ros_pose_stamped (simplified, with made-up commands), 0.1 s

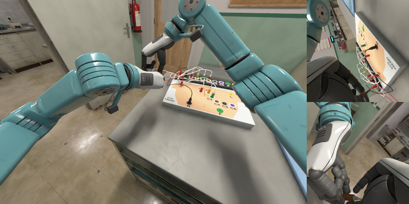R 565 4 197, -3 4 -100, 2 100 3, 10, tips 15 29 125, 15 64 126, 6 44 74. L 548 5 177, 86 0 -50, 0 100 0, 1, tips 16 -35 124, 17 -57 125, 6 -45 63. Base. Head 0 43. Camera 202 0 390, 73 0 -68, 0 -100 0
right_pose: {position: {x: 0.5645, y: 0.0039, z: 0.1973}, orientation: {x: -0.011, y: -1.000, z: -0.018, w: 0.014}}
right_gripper: {position: 0.0102}
right_thumb: {thumb_x: 0.0150, thumb_y: 0.0290, thumb_z: 0.1246}
right_index: {index_x: 0.0152, index_y: 0.0644, index_z: 0.1257}
right_middle: {middle_x: 0.0063, middle_y: 0.0438, middle_z: 0.0738}
left_pose: {position: {x: 0.5480, y: 0.0049, z: 0.1767}, orientation: {x: -0.001, y: 0.867, z: 0.000, w: 0.499}}
left_gripper: {position: 0.0006}
left_thumb: {thumb_x: 0.0159, thumb_y: -0.0355, thumb_z: 0.1242}
left_index: {index_x: 0.0171, index_y: -0.0571, index_z: 0.1250}
left_middle: {middle_x: 0.0064, middle_y: -0.0451, middle_z: 0.0628}
base: {forward: 0.0000, left: 0.0000, turn_left: 0.000}
head: {pan: 0.001, tilt: 0.751}

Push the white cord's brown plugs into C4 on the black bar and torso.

right_pose: {position: {x: 0.5645, y: 0.0039, z: 0.1923}, orientation: {x: -0.011, y: -1.000, z: -0.017, w: 0.015}}
right_gripper: {position: 0.0103}
right_thumb: {thumb_x: 0.0144, thumb_y: 0.0288, thumb_z: 0.1246}
right_index: {index_x: 0.0151, index_y: 0.0641, index_z: 0.1258}
right_middle: {middle_x: 0.0062, middle_y: 0.0439, middle_z: 0.0740}
left_pose: {position: {x: 0.5480, y: 0.0050, z: 0.1766}, orientation: {x: -0.001, y: 0.867, z: 0.000, w: 0.499}}
left_gripper: {position: 0.0000}
left_thumb: {thumb_x: 0.0173, thumb_y: -0.0449, thumb_z: 0.1212}
left_index: {index_x: 0.0183, index_y: -0.0467, index_z: 0.1211}
left_middle: {middle_x: 0.0064, middle_y: -0.0451, middle_z: 0.0627}
base: {forward: 0.0000, left: -0.0001, turn_left: 0.000}
head: {pan: 0.003, tilt: 0.749}
